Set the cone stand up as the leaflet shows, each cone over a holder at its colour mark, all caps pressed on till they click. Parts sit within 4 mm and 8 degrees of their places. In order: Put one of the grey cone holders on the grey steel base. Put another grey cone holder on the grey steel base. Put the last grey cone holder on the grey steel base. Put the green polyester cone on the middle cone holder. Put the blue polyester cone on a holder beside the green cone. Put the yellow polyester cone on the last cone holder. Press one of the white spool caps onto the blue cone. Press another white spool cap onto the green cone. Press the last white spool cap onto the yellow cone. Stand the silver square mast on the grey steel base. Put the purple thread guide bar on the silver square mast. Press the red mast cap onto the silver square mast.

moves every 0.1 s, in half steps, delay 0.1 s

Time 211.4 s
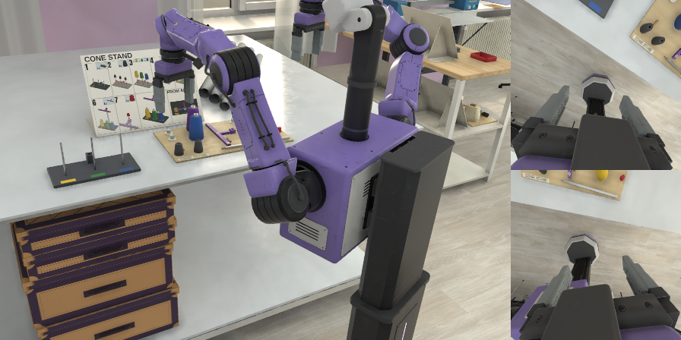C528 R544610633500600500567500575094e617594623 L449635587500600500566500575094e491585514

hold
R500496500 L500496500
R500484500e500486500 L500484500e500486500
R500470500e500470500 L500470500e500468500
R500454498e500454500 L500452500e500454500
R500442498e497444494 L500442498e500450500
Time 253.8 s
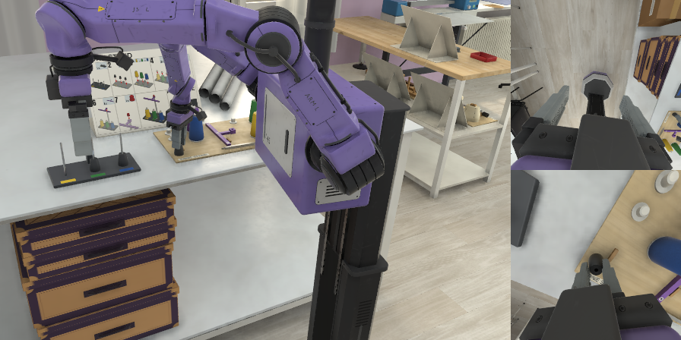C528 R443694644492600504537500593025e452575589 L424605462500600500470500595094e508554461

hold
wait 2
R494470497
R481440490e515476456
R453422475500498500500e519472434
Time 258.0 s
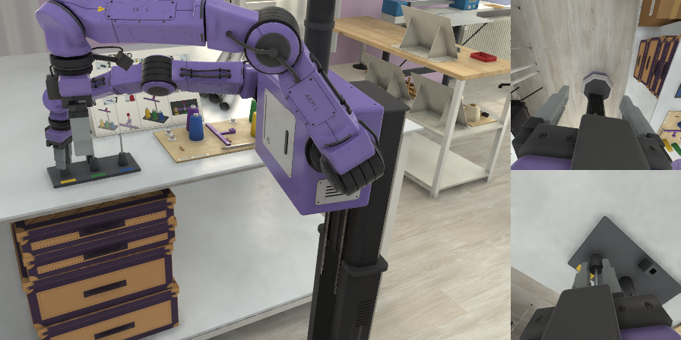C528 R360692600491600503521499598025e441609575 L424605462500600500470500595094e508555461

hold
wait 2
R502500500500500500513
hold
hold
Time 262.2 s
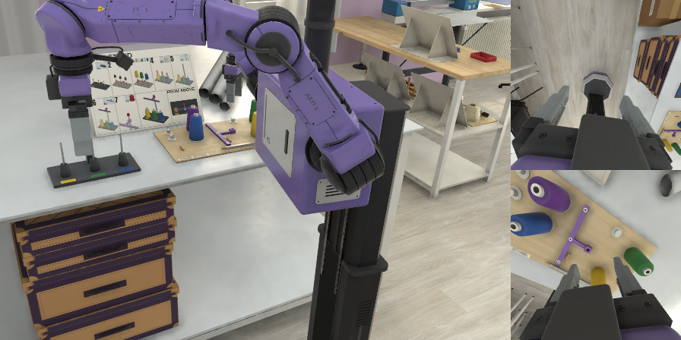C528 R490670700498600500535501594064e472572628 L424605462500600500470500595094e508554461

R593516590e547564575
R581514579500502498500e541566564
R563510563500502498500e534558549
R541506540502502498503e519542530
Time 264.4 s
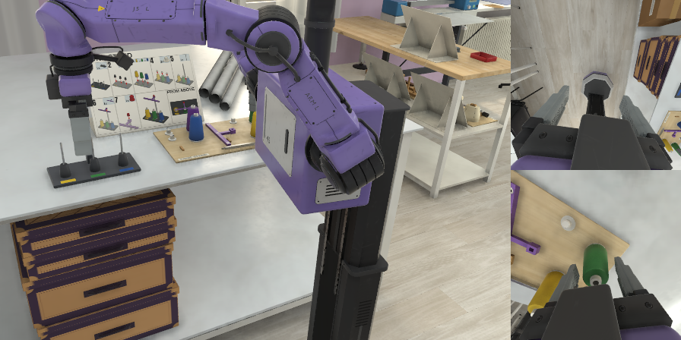C528 R510687719500600500537500593067e484594648 L424605463500600500470500595094e508554461

hold
R500500500500500500460
R500500500500500500460
R500500498500500500460
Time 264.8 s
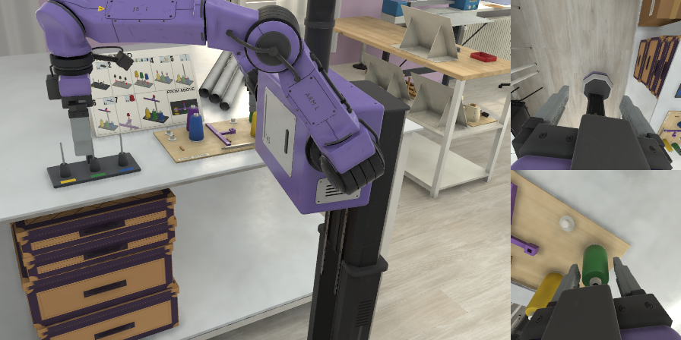C528 R510687719500600500537500593048e484594649 L424605462500600500470500595094e508554461

R500500498500500500490
R500500500500500500490
R500500500500500500490
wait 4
R493472493
R480444484
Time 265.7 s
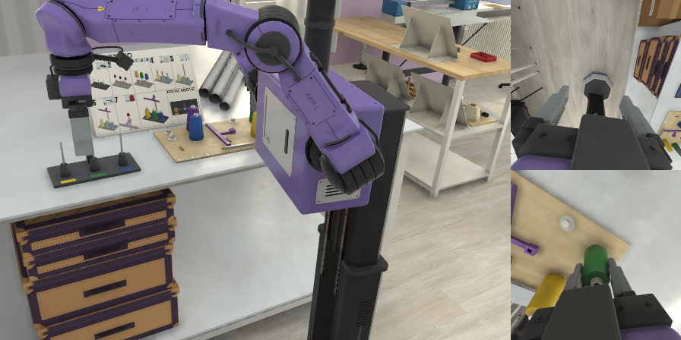C528 R510687719500600500537500593045e484594649 L424605462500600500470500595094e508554461

R454432463500498500500
R427440440
R411448423498496500500
R405450420498496500500e443438420
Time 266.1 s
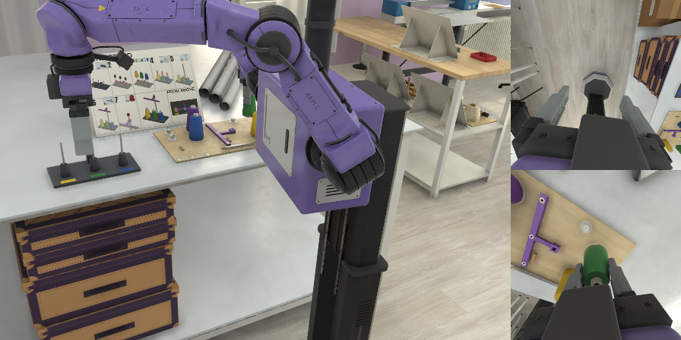C528 R501677712500600501537499593045e479585642 L424604463500600500470500595094e508554461

R405452420498494500500e444446416
R405454420
R405452420498496500500
R405452420498496500500
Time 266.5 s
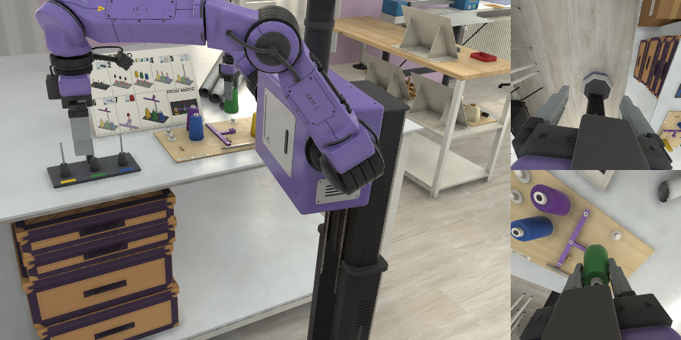C528 R483668697500600501534499594045e469574627 L424605463500600500470500595094e508554461

R405452422498496500500e468466409
R405452422498496500500e472472409
R405452422498496500500e478476408
R405454420498496500500e486478411
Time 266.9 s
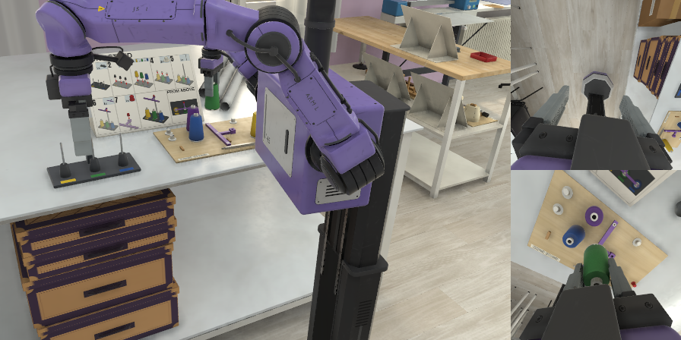C528 R466659683500600501532499595045e463567610 L424605462500600500470500595094e508554461

R405456420498496500500e490482413
R404462418498496500500e493488418
R400470419e493494422
R398480419500496500500e494500428
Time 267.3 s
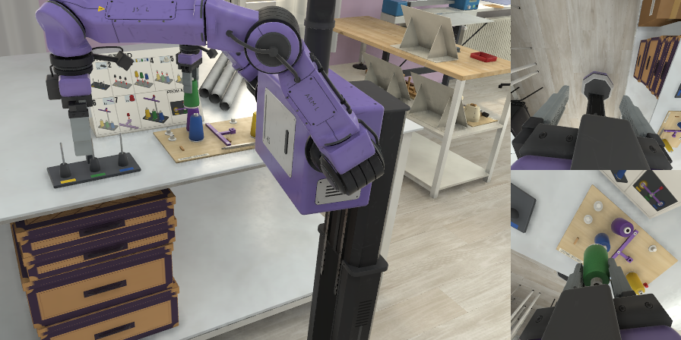C528 R449652668500600500530500595045e461564594 L424605462500600500470500595094e508554462

R396490419500496500500e493504436
R398498417498494500500e492508443
R398504417498496502500e490514449
R398510417498496502500e489518453
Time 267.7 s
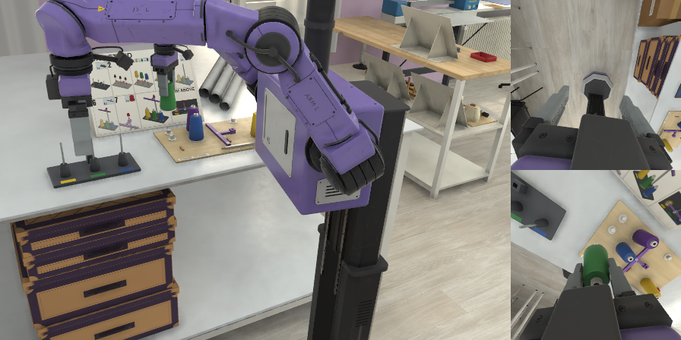C528 R431651653501600500527500596045e459565581 L424605462500600500470500595094e508554461

R396510415e489520459
R398510415500496500500e488522463
R398510417500496500500e487524469
R400512417500496500500e485526474
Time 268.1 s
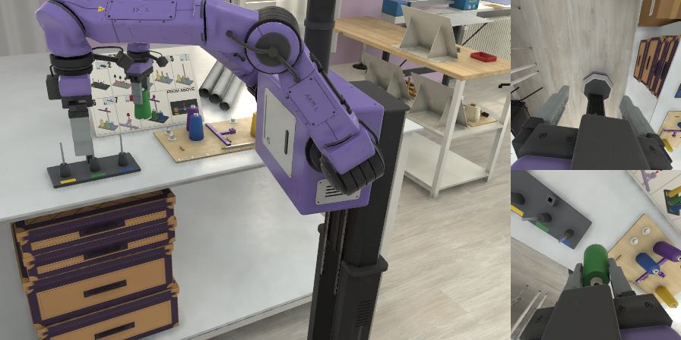C528 R413652638501600500525499597045e457568573 L424605462500600500470500595094e508555461

R398512417498496502500e484528480
R398512417498496502500e480532484
R400510419498496502500e479534490
R405510422500496502500e477536496
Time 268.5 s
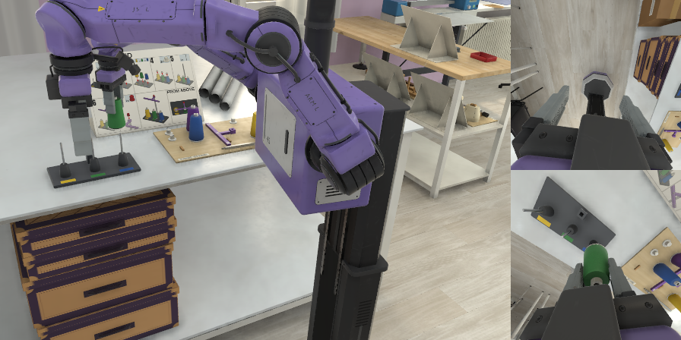C528 R395655622500600500523500597045e454574569 L424605462500600500470500595094e508554461

R422508436e482532500
R442506452e484526504
R467502474e490514503
hold
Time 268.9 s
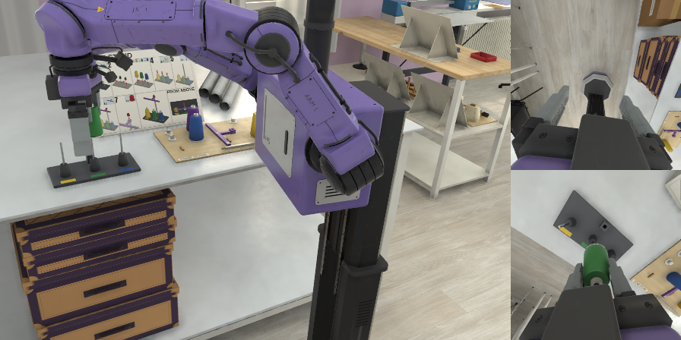C528 R381656611500600500521500598045e451580568 L424605462500600500470500595094e508555461

R498498498498498500500
hold
hold
R500520500502500500500
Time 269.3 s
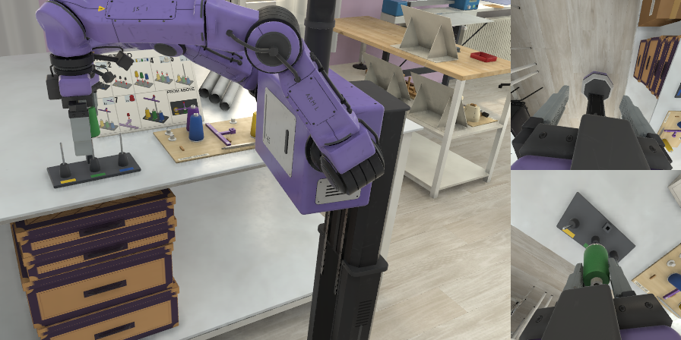C528 R380656610500600499521501598045e450580569 L424605462500600500470500595094e508554461

R498544500
R500570498
R498580500e483540496
R500582500
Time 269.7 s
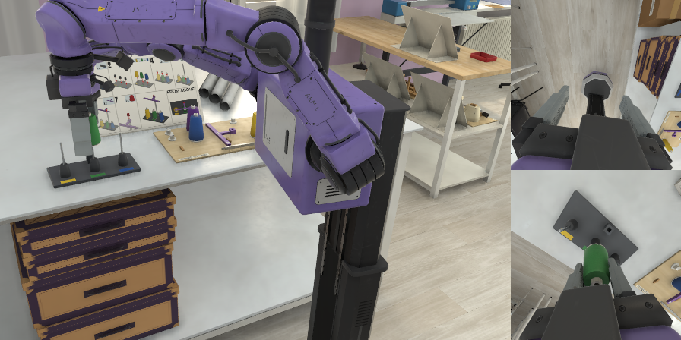C528 R380665610500600500521500598045e449583569 L424605462500600500470500595094e508554461

R500574500
R502560500
R502546500
R502538500
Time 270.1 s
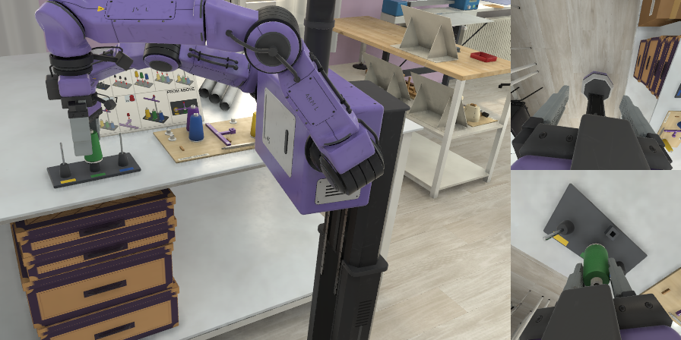C528 R380678610500600500521500598045e446590568 L424605462500600500470500595094e508554461

R500534500
R500534500
R500530500
R502520500
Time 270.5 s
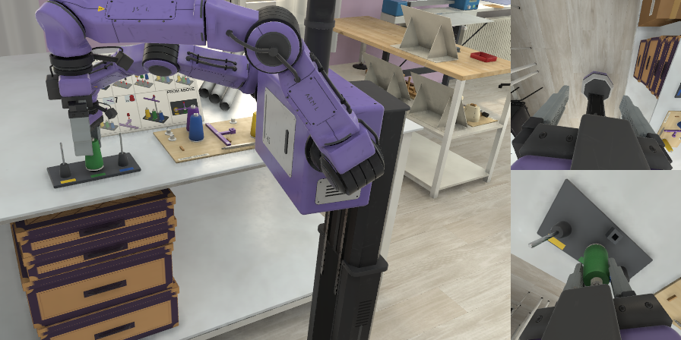C528 R380685610500600500521500598045e445594569 L424605462500600500470500595094e508554461

R500508500
hold
hold
hold
R500500500500500500521
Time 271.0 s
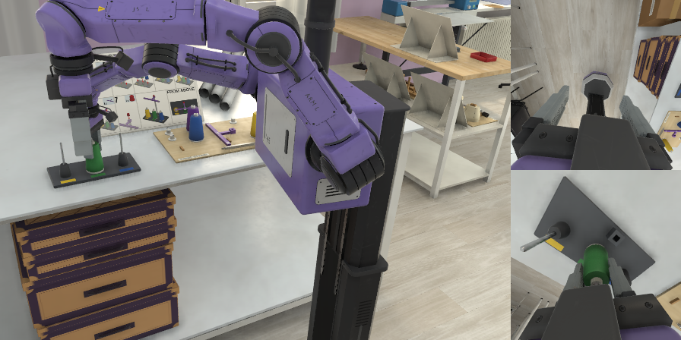C528 R380686610500600500521500598045e444595570 L424605462500600500470500595094e508554461

hold
hold
hold
R502494500
R502468500e505488491
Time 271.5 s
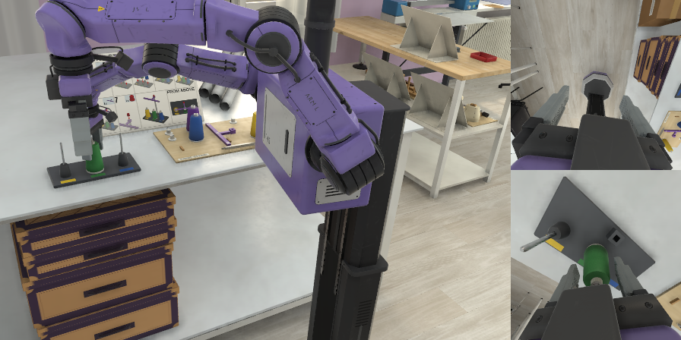C528 R380687610500600500521500598066e444595570 L424605462500600500470500595094e508554461

R502438502
R513412511
R531404525500502500500
R558422548500504500500e526440497
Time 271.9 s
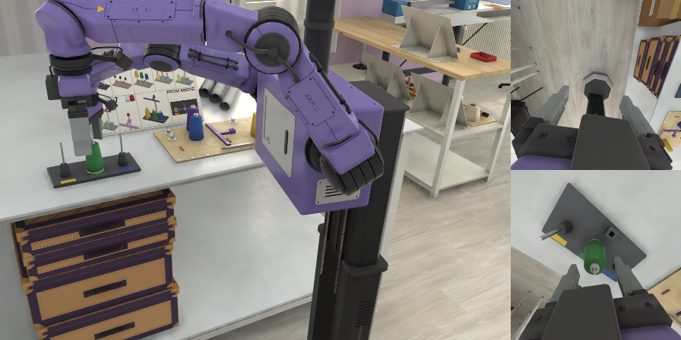C528 R381675611500600500521500598066e446590568 L424605462500600500470500595094e508555461

R578448566500506500500e524448499
R591470578500506498500e519458506
R595480580500506498500e518462514
R596484582500506498500e514466521
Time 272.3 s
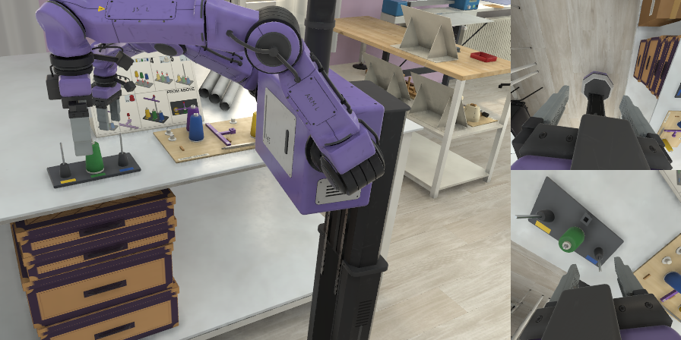C528 R395666623499600500524500597066e450580568 L424605462500600500470500595094e508554461

R596484582500506500500e513470525
R598488582500506500500e512474531
R598494582500508498500e508480535
R597504580500508498500e505486542
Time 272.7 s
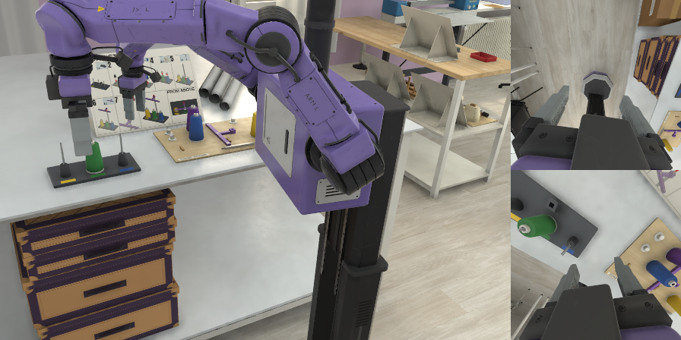C528 R412663638499600500528500596066e453574573 L424605462500600500470500595094e508554461

R595510580500506498500e501490548
R595520580500506500500e500496554
R593524580502506500500e498500559
R595528580502506500500e499506564
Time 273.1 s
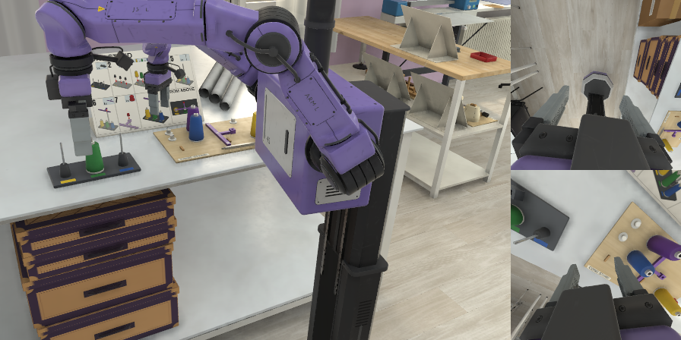C528 R429665653499600499532501595066e454572581 L424605462500600500470500595094e508554461

R593528578502506498500e500508570
R593528578500506498500e502512574
R587528575500506500500e504514574
R573524560500506500500
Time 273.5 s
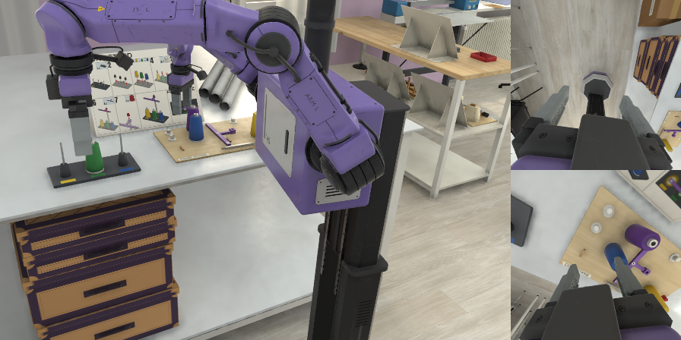C528 R446670668500600499535501594066e454573594 L424605462500600500470500595094e508554461

R553516544
R529508523
R513502509
hold
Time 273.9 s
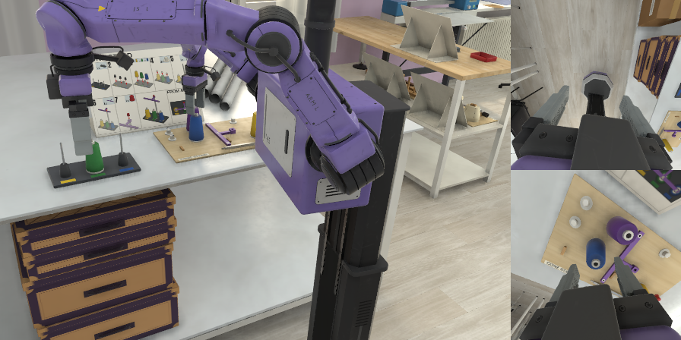C528 R455674675500600499537501593066e455575604 L424605463500600500470500595094e508554461

hold
hold
R498522500502500500500
R498542500
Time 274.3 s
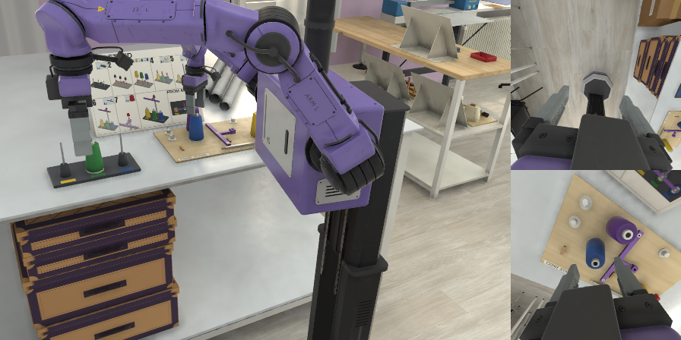C528 R455674675500600500537500593066e455575604 L424605462500600500470500595094e508554461

R498558498
R498560498
R500552500e490528515
R502540500
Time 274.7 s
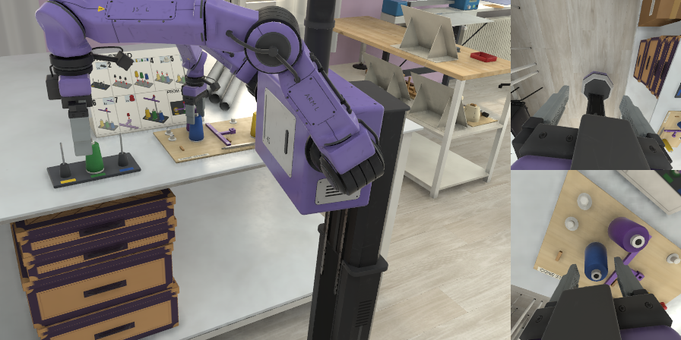C528 R455684675500600500537500593066e453578607 L424605462500600500470500595094e508554461

R502522500
hold
hold
R500500500500500500460
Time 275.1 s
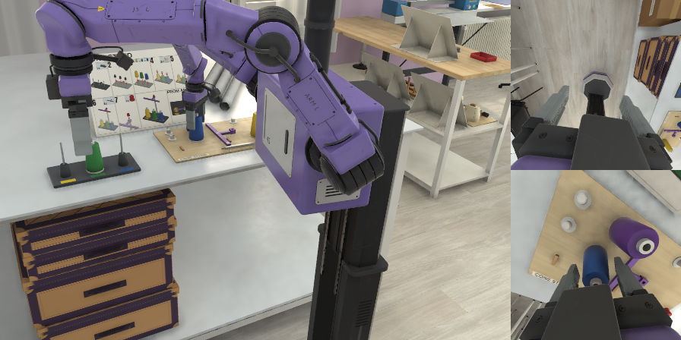C528 R455688675500600500537500593066e452581609 L424605462500600500470500595094e508554461

R500500500500500500460
R500500500500500500460
R500500500500502500490
R500500500500500500490
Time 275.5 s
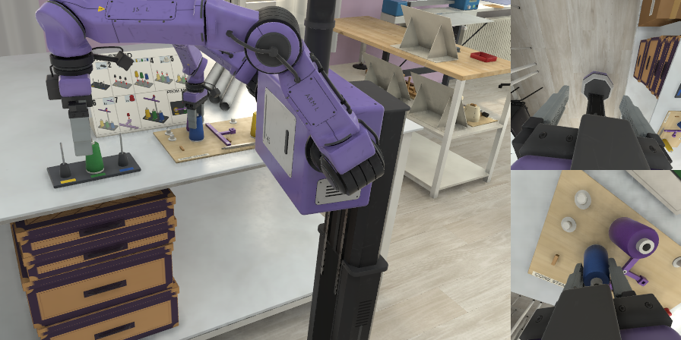C528 R455688675500600500537500593045e452581609 L424605462500600500470500595094e508554461

R500500500500500500490
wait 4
R493474495
R484448486
R462436462
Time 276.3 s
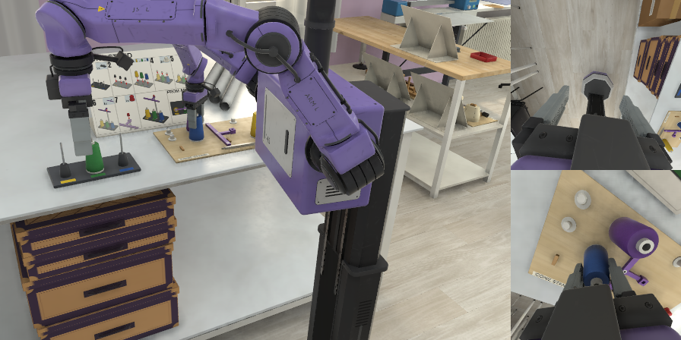C528 R454687675500600500538500593045e452581608 L424605463500600500470500595094e508555461

R441444438e494472424
R423452422e492478414
R416456419e496482414
R416458419e503482419
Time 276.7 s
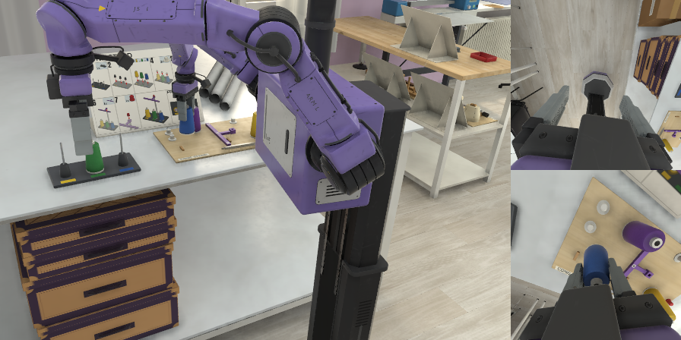C528 R445676666500600501538499593045e452575596 L424604462500600500470500595094e508554461

R416458419e506484425
R418456419e508486429
R418456419e511490434
R418456419e511492440
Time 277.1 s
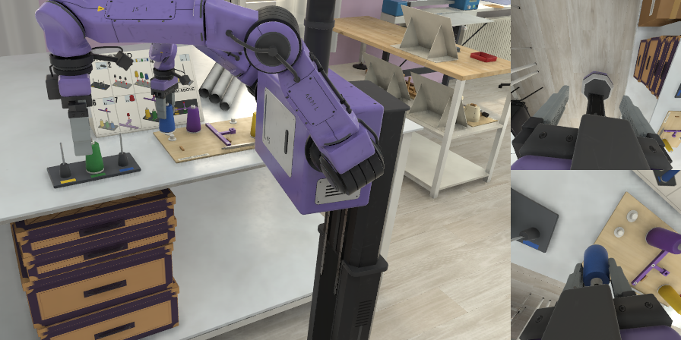C528 R430669651500600501538499593045e453572581 L424605463500600500470500595094e508554461

R416456419e512494448
R417458421e513496454
R417458421e512500460
R419458421e508500467
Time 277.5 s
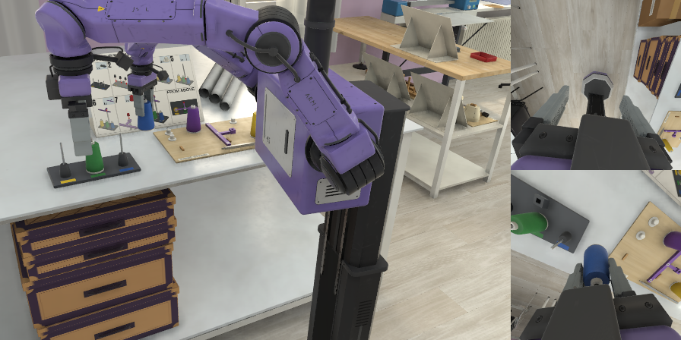C528 R415661636500600501538499593045e455571571 L424605462500600500470500595094e508554461

R423460426e505502473
R443484444e498506484
R466508468e493512493
R486518485
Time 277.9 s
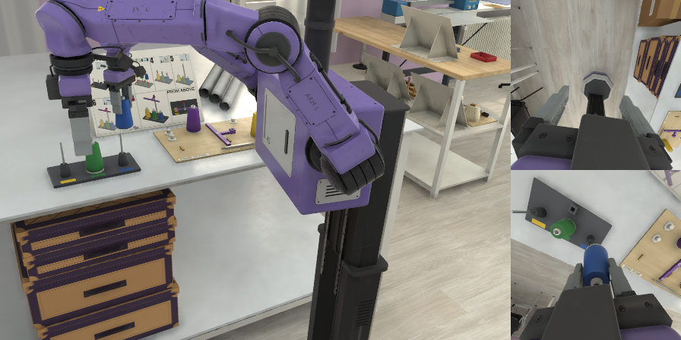C528 R402654623500600501537499593045e457572565 L424605462500600500470500595094e508554461

hold
hold
hold
hold
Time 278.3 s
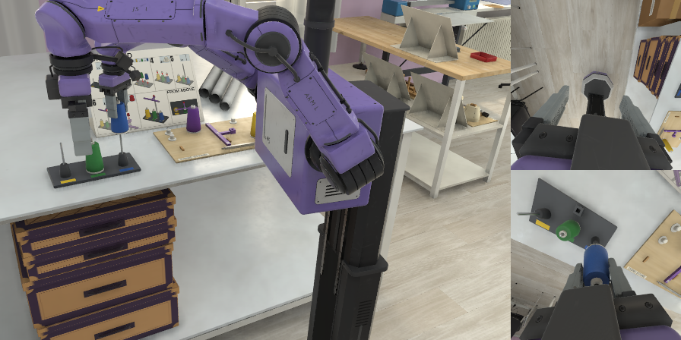C528 R400657621500600500538500593045e456573565 L424605463500600500470500595094e508554461

R500498500
hold
R500510502
R500530500
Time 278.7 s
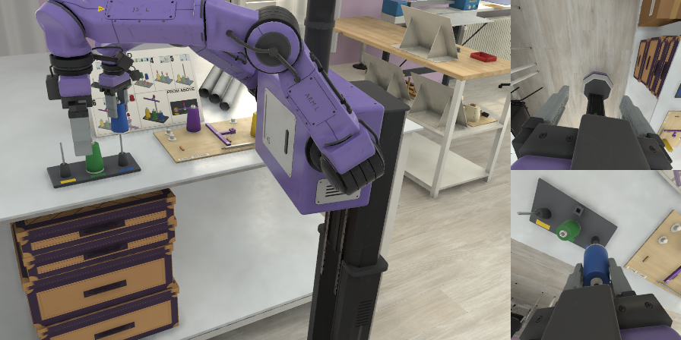C528 R400656621500600500538500593045e456573565 L424605462500600500470500595094e508554461

R500556500500500502500
R498576500e478534502
R500582500e476540503
R500580500e476540505
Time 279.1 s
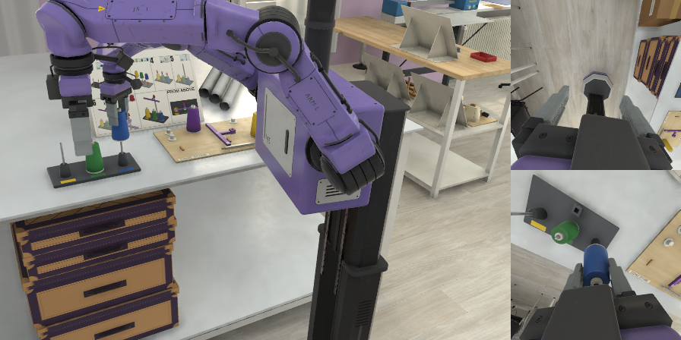C528 R400665621500600500537500593045e453576565 L424605462500600500470500595094e508554461

R500568500e481532506
R500552500e485526506
R502540498e488522503
R502536498
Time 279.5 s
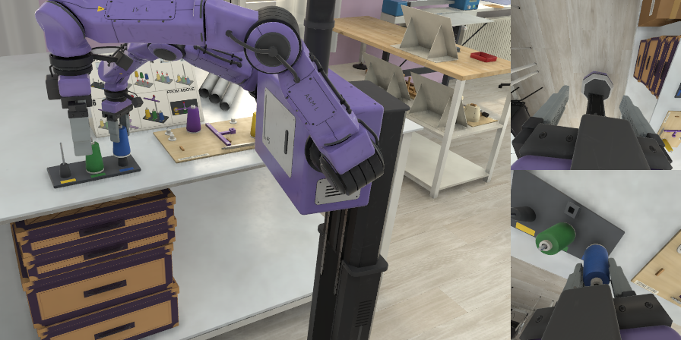C528 R400678621499600500538500593045e450583566 L424605462500600500470500595094e508554461

R500534498
R500532500
R500526500
hold
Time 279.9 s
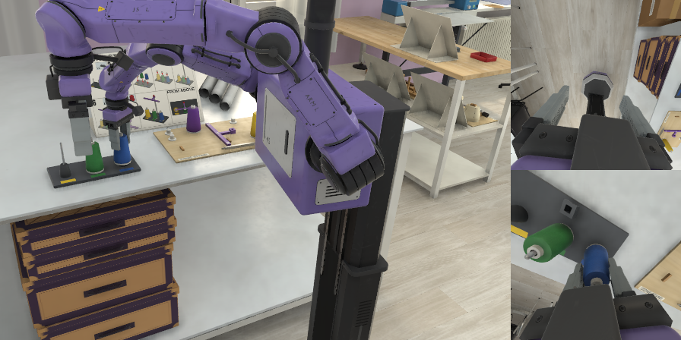C528 R400685621499600500537500593045e448586567 L424605462500600500470500595094e508555461

hold
hold
R502500500500500500521
hold
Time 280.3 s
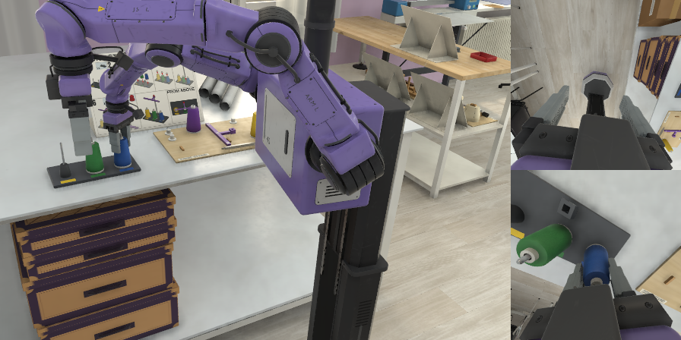C528 R400687621499600500538500593045e447587567 L424605462500600500470500595094e508555461

hold
hold
R500494500
R500466500
R504434502e517466490
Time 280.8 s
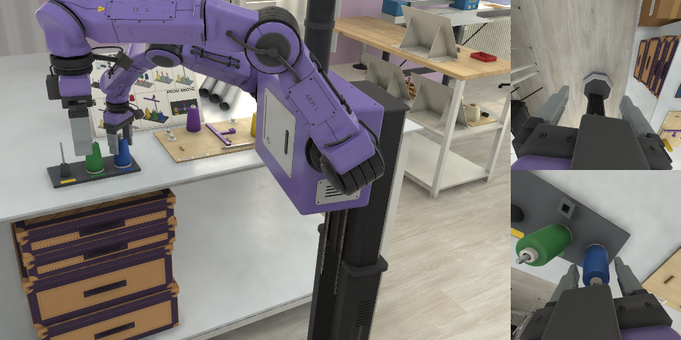C528 R400686621499600500538500593066e447587567 L424605462500600500470500595094e508555461

R521410512e527450489
R547410525e531444492
R577438544500500500500e530448501
R599470557500500502500e523460509
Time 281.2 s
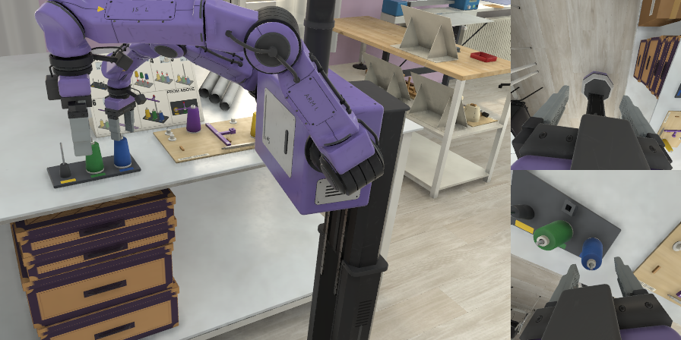C528 R403673623499600500538500593066e452579566 L424605462500600500470500595094e508554461

R612494564e516468518
R614500566e513472527
R616502568502500500500e510474533
R616502566502500502500e508478539
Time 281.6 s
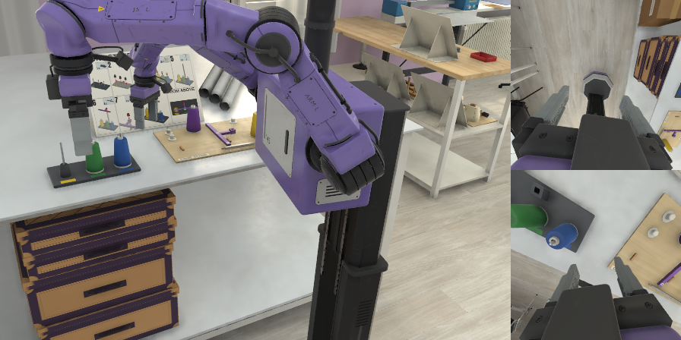C528 R422669634497600500538501593066e455572569 L424605462500600500470500595094e508555461

R616502566e507480545
R616502566e506482554
R616502568502500500500e507484560
R616502568502500502500e507486566
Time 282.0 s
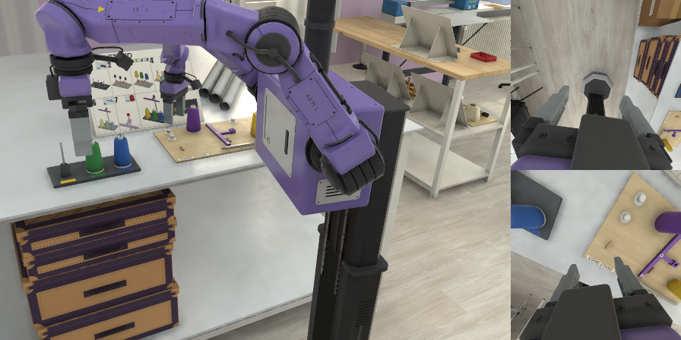C528 R442669646496600501537501593066e457568577 L424605462500600500470500595094e508555461

R616502566e510490571
R616500566e513492577
R616500566502500502500e515496583
R616500568e520500586
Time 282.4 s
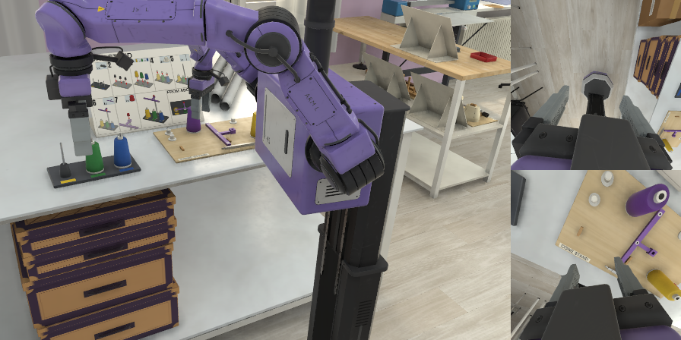C528 R463670658495600501537501593066e459565590 L424605462500600500470500595094e508554461

R616502568e524504588
R616502568502500500500e530508589
R614502568e534510591
R614500566502500502500e540514590
